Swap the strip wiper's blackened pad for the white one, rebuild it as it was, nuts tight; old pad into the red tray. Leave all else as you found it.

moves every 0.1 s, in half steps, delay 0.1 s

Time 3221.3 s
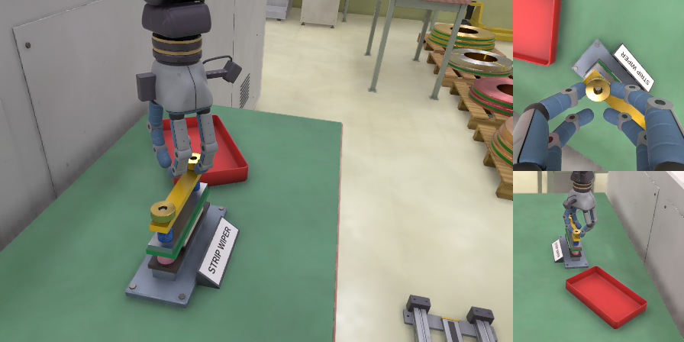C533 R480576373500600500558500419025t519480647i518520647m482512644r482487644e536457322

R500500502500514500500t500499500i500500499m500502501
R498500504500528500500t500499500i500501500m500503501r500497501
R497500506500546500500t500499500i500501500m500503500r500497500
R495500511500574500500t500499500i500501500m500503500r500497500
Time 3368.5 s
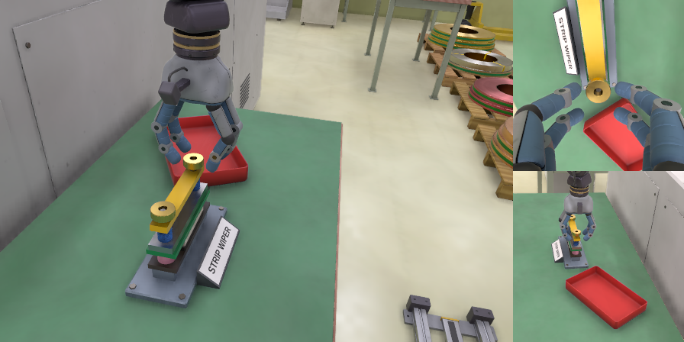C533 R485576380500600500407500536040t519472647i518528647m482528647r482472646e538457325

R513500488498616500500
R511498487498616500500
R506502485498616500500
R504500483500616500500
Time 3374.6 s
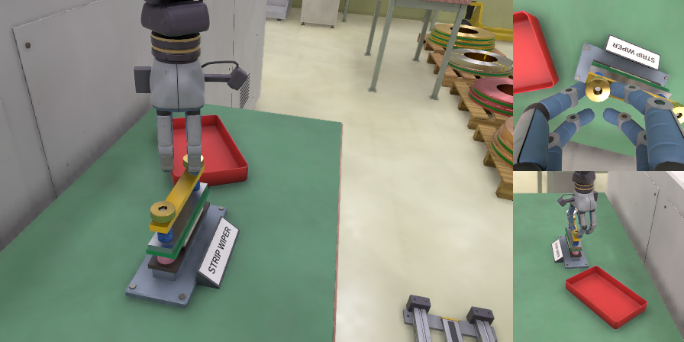C533 R479576374500600500536500407026t519479648i518521647m482515645r482485645e536457323

R505500491500444500500t500506498i501495498m500501500
R504500496500474500500t500509497i501490497m500496499r500504499
Rt500512496i501485495m500490497r500509497
Rt500514495i501483494m500489496r500511496
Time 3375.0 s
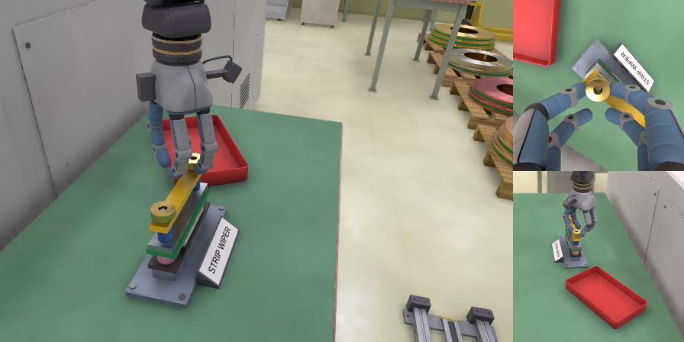C533 R480576373500600500558500419024t519480647i518520647m482513644r482487644e536457322

Ri501484494
R500500500500504500500t500507498i501492498m500499500r500501500
R500500500500510500500t499500500i500501500m500506502r500494502
R498500502500520500500t500499500
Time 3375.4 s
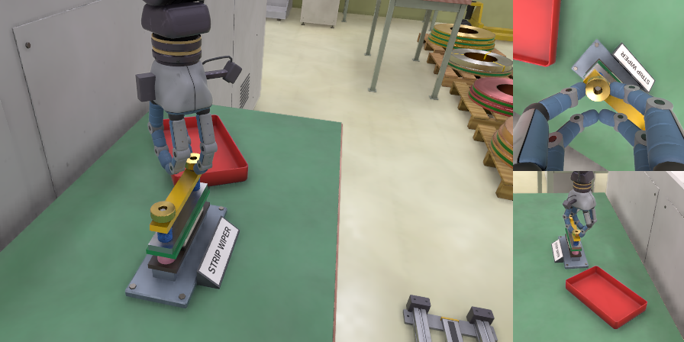C533 R479576373500600500557500418024t519480647i518520647m482507642r482492642e536457322

R498500504500534500500t500499500i500501500m500506502r500494502
R497500508500560500500i500501500m500504501r500496501
R498500514498590500500t500499500i500501500m500503501
R498500516498610500500t500496499i500505499m500506500r500494500
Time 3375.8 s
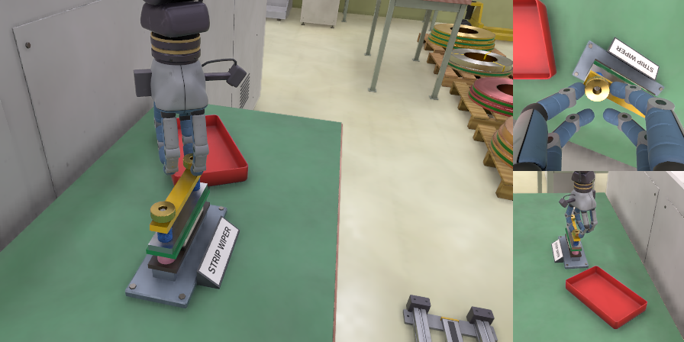C533 R479576375500600500519500402029t519477647i518522647m482514644r482486644e535457323

R502500518498616500500t500493499i500507500m500511501r500489501
R504500518500616500500t500495500i500505500m500511502r500489502
R508500517500616500500t500498500m500509502r500491502
R512500513500618500500i500501500
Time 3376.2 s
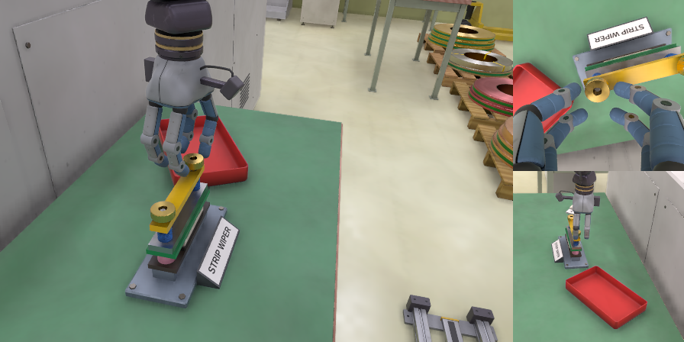C533 R480576378500600500442500419040t519471647i518527647m482525646r482475646e535458325

R515500510498618500500m500503500
R515502508498618500500m500502500
R517502506498618498500r500499500
R518500502498616498500
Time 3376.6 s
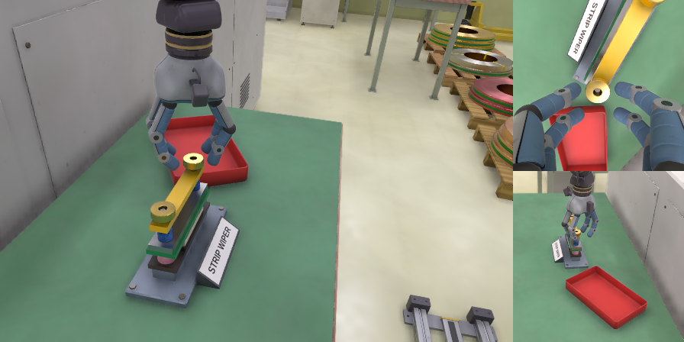C533 R483576380500600500401500488040t519472647i518528647m482528646r482473646e537458326

R518500498500616500500
R515500494500618500500
R515500490500618500500
R513500488498618500500
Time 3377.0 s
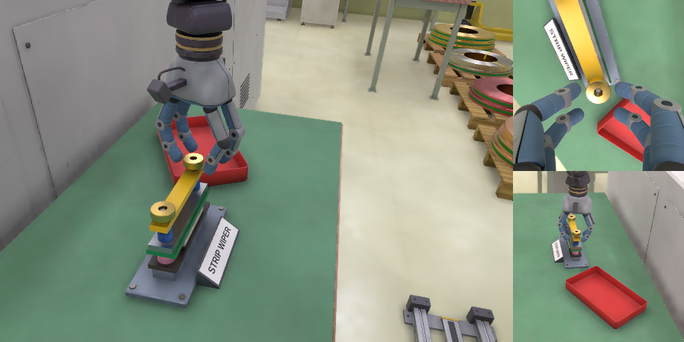C533 R486576379500600500424500564040t519472647i518528647m482528646r482472646e539457325

R510500485498616500500
R507500487498592500500
R503498492500550500500
R500500498
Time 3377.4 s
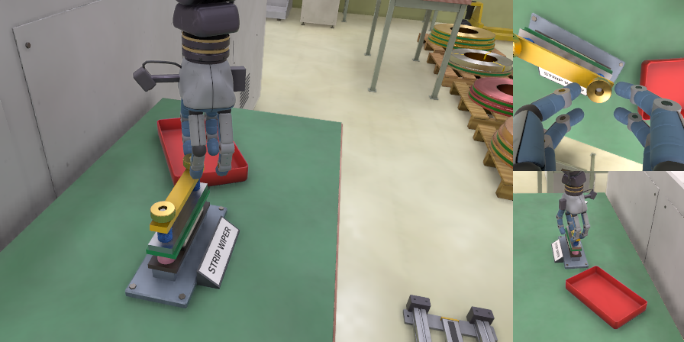C533 R488576377500600500476500597040t519472647i518528647m482528646r482472646e540455323

hold
hold
Rt500504500i500497500m500497500r500503500
Rt500505500i500495500m500493500r500505500
Rt500505500m500495500
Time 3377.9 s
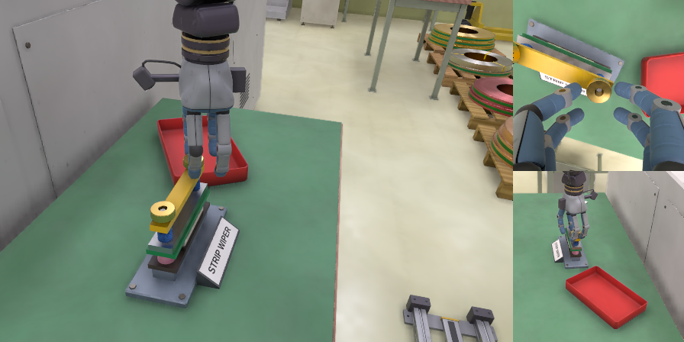C533 R488576377500600500476500597035t519475647i518526647m482526646r482474646e540455323

Rt500505500i500495500m500495500r500505500
Rt500505500i500495500m500495500r500505500
Rt500505500i500495500r500505500
Rt500503499i500496499m500497499r500503499
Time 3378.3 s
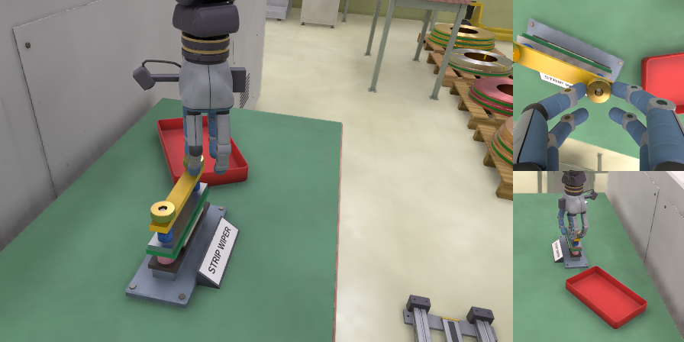C533 R488576377500600500476500597027t519480647i518522647m482519646r482480646e540455323

Rt500506497i500489496m500492497r500508497
Rt500510495i500483493m500487494r500513494
Rt500511496m500488495r500512495
R500500500500494500500t500512496i500482494m500491497r500509497
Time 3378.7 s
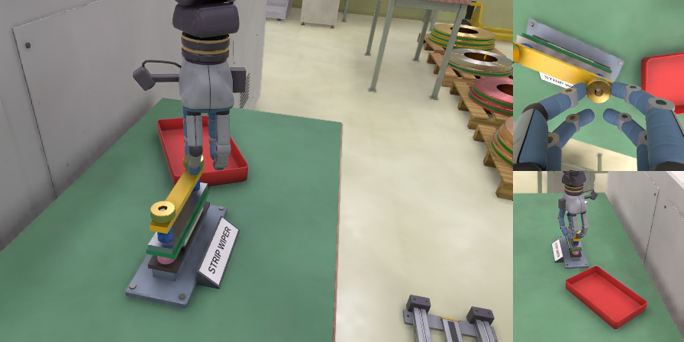C533 R488576377500600500476500597024t519481646i518521646m482509642r482491642e540455323

R500498502500486500500i500483494
R498498504500468500500
R497498508500448500500
R495498511500428500500
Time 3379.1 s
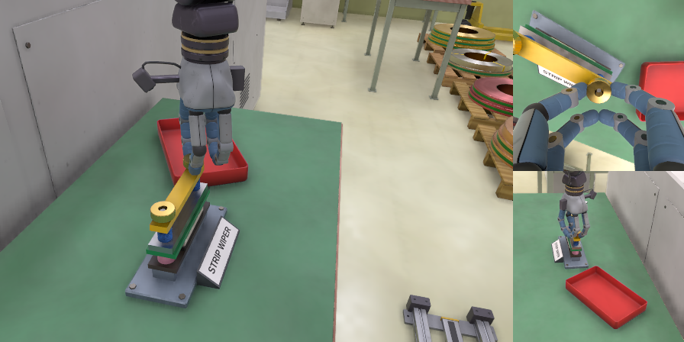C533 R487576378500600500457500590024t519481646i518521646m482507642r482493642e540456324

R493500511502410500500t499510497i500484495m500499500r500501500
R489500511502398500500i500485495m500500501
R485500508500394500500t499509497i500486496r500499501
R485500508500392500500i500487496m500501500
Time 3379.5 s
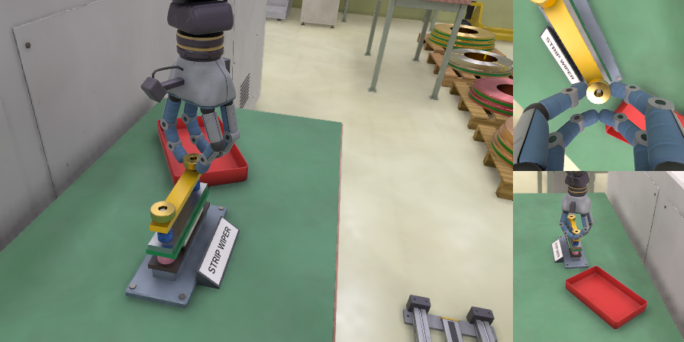C533 R485576379500600500410500544023t520481646i518520646m482507643r482493642e538457325

R487500508502392502500t499507498i500490497m500502501r500497501
R485500506502394502500t499506498i501492498m500504501r500496501
R484498502502394500500i501493498m500505501r500495501
R484500498502392500500t499506498i501494498m500504501r500496501
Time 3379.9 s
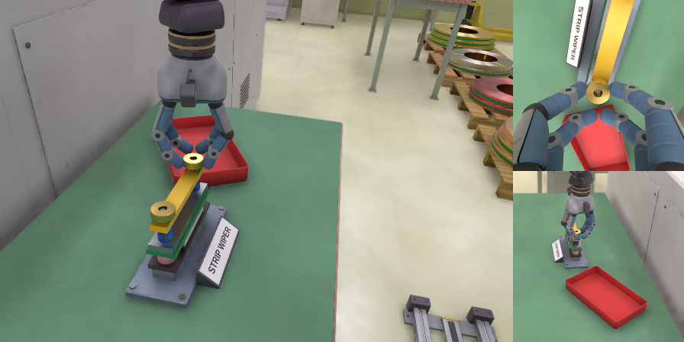C533 R482576380500600500402500481024t519480647i518520646m482510643r482490643e537458326

R485500492500392500500i501493498
R487500489500394500500t499510497i501488496m500497499r500503499
R488500485500394500500i501487496m500495499r500505499
R492498485502394502500t499511496i501486495m500495498r500506498
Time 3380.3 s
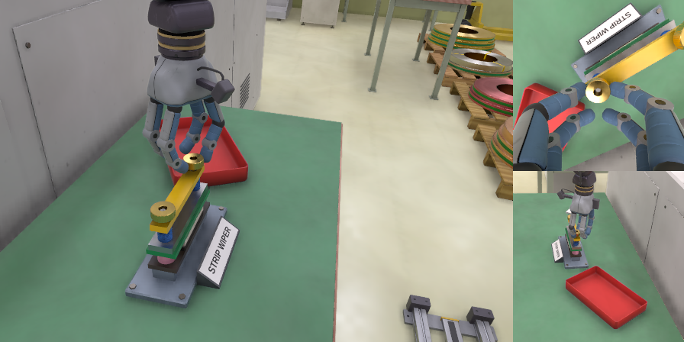C533 R480576378501600500441500419024t519480647i518520646m482511644r482488644e535458325

R492500485502394502500i501487495m500496498
R498500484500394500500t499511496i501488496m500499499r500501499
R498500484500392500500t499509497i501490497m500501501r500498501
R498498484500402502500i501492497m500503501r500497501
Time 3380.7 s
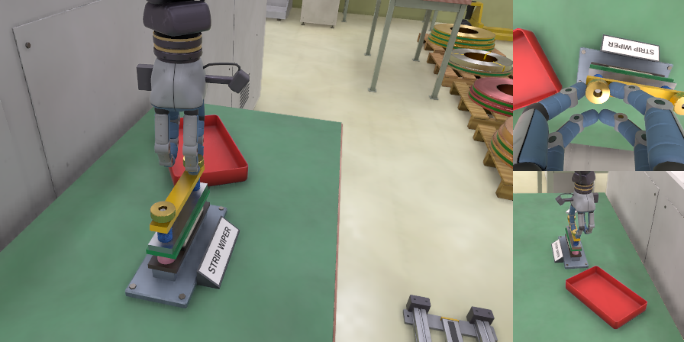C533 R479576375500600500521500402024t519480647i518520646m482508642r482492642e535458323

R505500487500420500500t499507498i501493498m500504502r500496502
R505500491500446500500t499508497i501491497m500502501r500498501
R504500496500474500500t500510497i501490497r500500501
Ri501489497m500498499r500502499
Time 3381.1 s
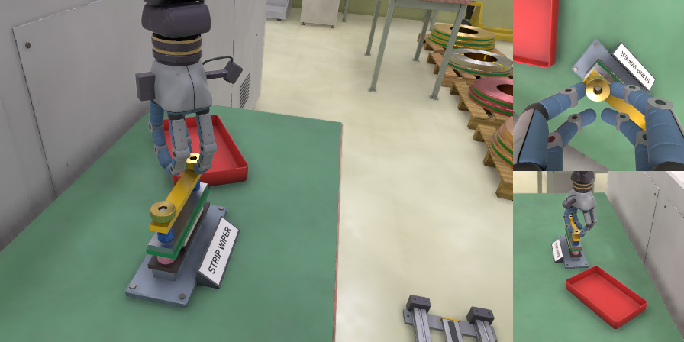C533 R480576373500600500557500418025t518479647i518520646m482511644r482489644e536457322

R500500500t500510496i501490497
Rt499509497i501490497m500499499r500501499
R500500500500504500500t500505498i501495498
R500500500500510500500t500500501i500499500m500501501r500499501
R498500502500520500500t500499500i500501500m500502501r500498501
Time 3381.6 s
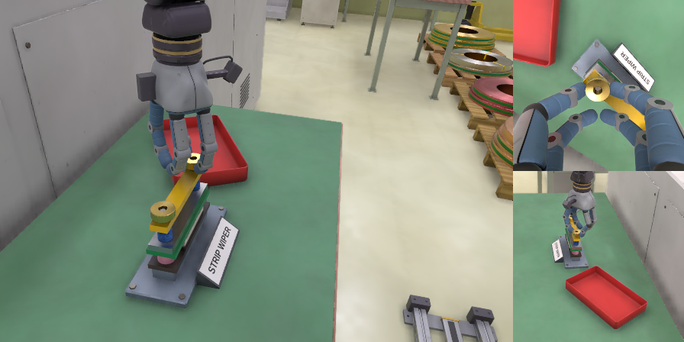C533 R480576373500600500556500417025t519479647i518520646m482509643r482491643e536457322

R496500504500534500500m500502501
R497500508500560500500t500500499i500501500m500502500r500498500
R498500514500588500500t500499500i500501500m500503500r500497500
R500500516498608500500t500496500i500505500m500506501r500494501
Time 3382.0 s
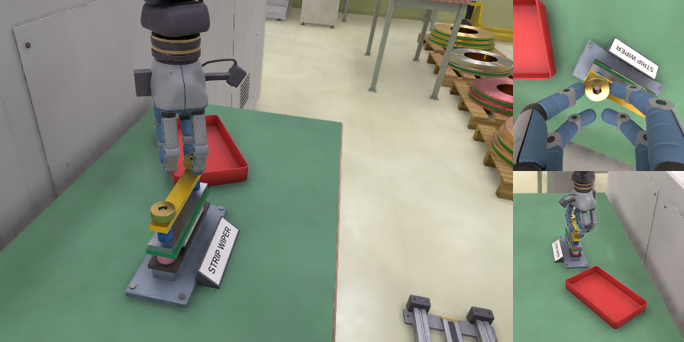C533 R479576375500600501519501402029t519477647i518522646m482512644r482488644e536457323

R500500518498614500500t500493500i500508500m500513502r500487502
R504500518498616500500t500495499i500506500m500513502r500487502
R508502515498616498500i500503500m500511502r500489502
R512500513500616498500
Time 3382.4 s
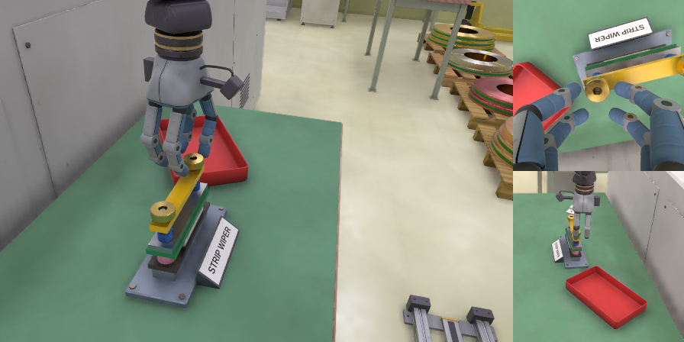C533 R480576378500600500442500418041t519471646i518528647m482524646r482476646e535458325

R514500513500616500500t500501500m500504501
R515500508500616500500r500498500
R517502504498616500500
R516500500498616500500r500499500
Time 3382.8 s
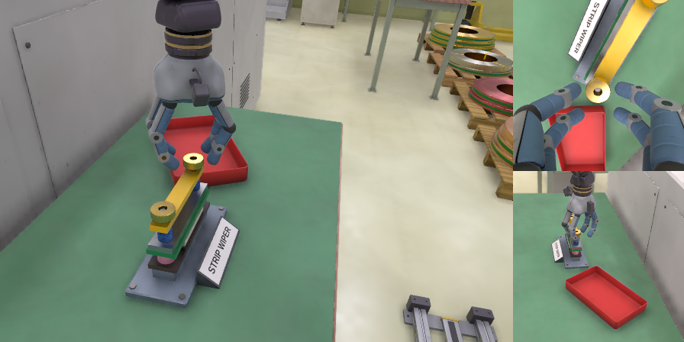C533 R483576380500600500401500486040t519472646i518528647m482528647r482472646e537458326

R518500500500616500500
R518500496500616500500
R515500492498616500500
R513500488498616500500
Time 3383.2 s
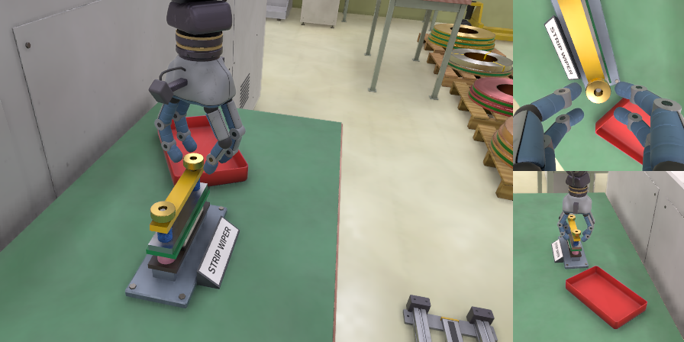C533 R486576379500600500422500562040t519472646i518528647m482528647r482472646e539457325

R511500487498616498500
R508500483500616498500
R504500481500616500500
R500500482500616500500
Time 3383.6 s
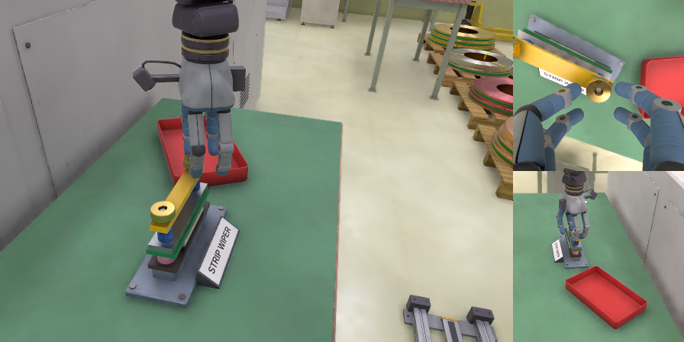C533 R488576377500600500481500598040t519472646i518528647m482528647r482472646e540456323

R496500482498616500500
R492500485498616500500
R490500485498616500500
R488500487500616500500
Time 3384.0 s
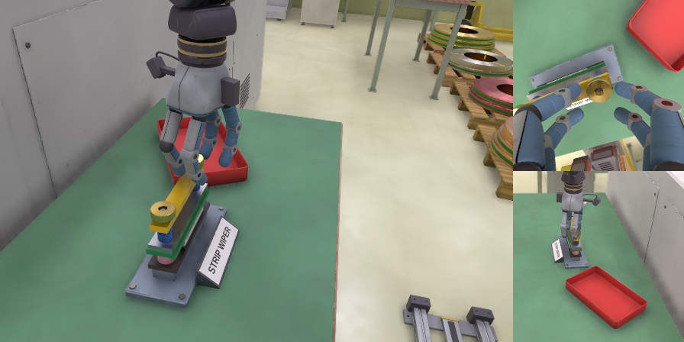C533 R487576373500600500566500575040t519472646i518528647m482528647r482472646e540455321

R485500490500616500500
R483500494498616500500
R484502498498616500500
R484500500498616498500
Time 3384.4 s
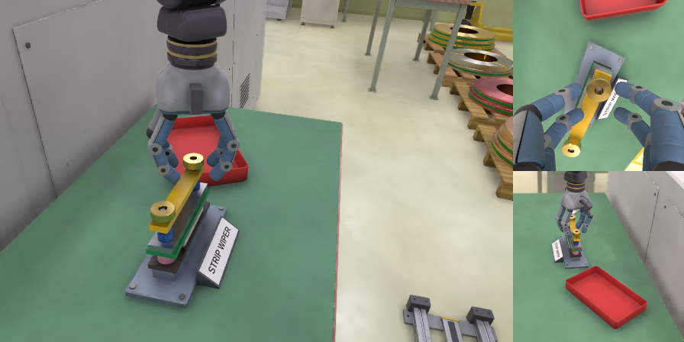C533 R483576371500600500600500503040t519472646i518528647m482528647r482472646e538455321

R482500504500616498500
R486500504500592500500
R492500503500548500500
hold
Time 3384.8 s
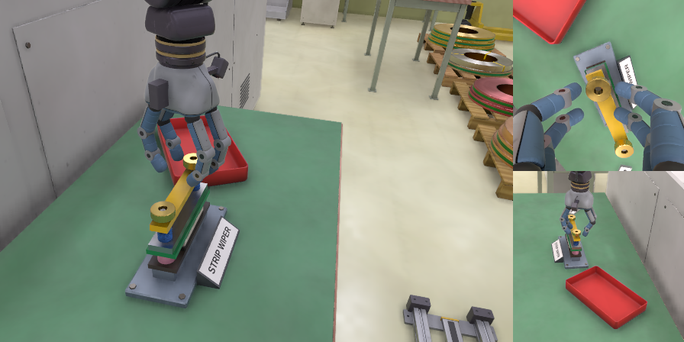C533 R481576372500600500584500445040t519472646i518528647m482528647r482472646e537456321

hold
hold
Rt500503500i500497500m500496500r500503500
Rt500506500i500493500m500495500r500507500
Rt500504500i500495500m500495500r500505500
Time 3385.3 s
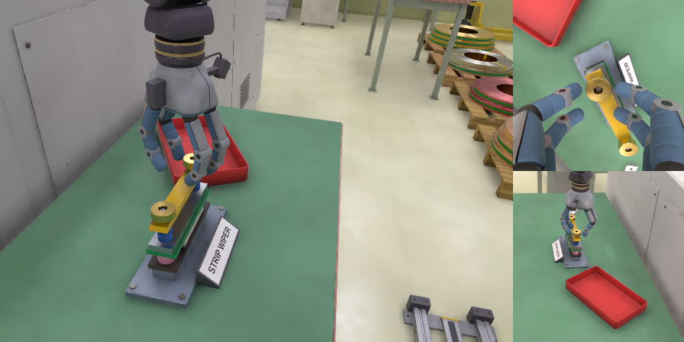C533 R481576372500600500583500445035t519475646i518526647m482525647r482474646e537456322

Rt500504500i500495500m500495500r500505500
Rt500504500i500495500m500495500r500505500
Rt500504500m500495500
Rt500501499i500497499m500497499r500502499
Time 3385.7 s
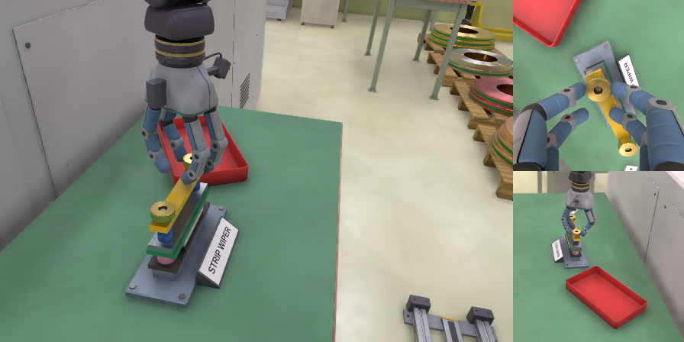C533 R481576372500600500584500445027t519479647i518522647m482521647r482480646e537456322

Rt500505498i500491496m500492497r500507497
Rt500509496i500485494m500487495r500512495
Rt500511496i500483494m500487495r500513495
R500500500500496500500t500512497m500490497r500510497
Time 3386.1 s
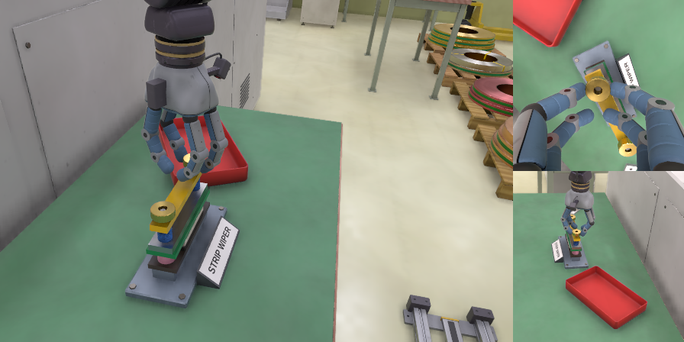C533 R481576372500600500584500445025t519479646i518520646m482511643r482488643e537456322

R502500500500486500500i500483495
R504500498500470500500m500497499
R508500497500450500500i500483494
R512500497500426500500t500510497i500484495m500499500r500501500
